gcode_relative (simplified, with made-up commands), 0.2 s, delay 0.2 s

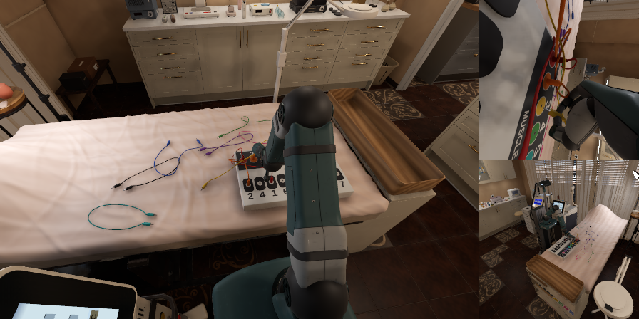R 648 -112 82, 46 -61 -64, 80 60 0, 0, tips 17 34 107, 19 54 109, 6 45 63. Base. Head -12 49. Camera 17 156 798, 64 -14 -75, -21 -98 0

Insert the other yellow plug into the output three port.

G91 G1 X2.1 Y-1.1 Z-1.6
